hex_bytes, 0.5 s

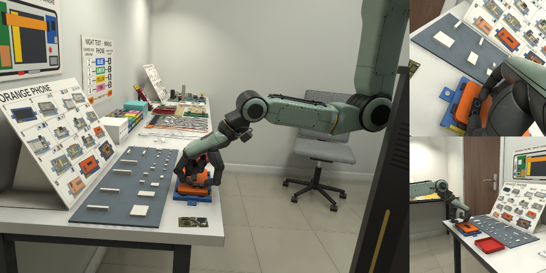R 9 350 734, 1 100 -1, -100 1 10, 17, tips 23 31 129, 23 81 131, 8 54 76, -14 51 68. Base. Camera 376, 2 27 96, 100 -8 0

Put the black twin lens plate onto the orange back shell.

80380581880981A801FBF800800800800800800800800800800800800800800800
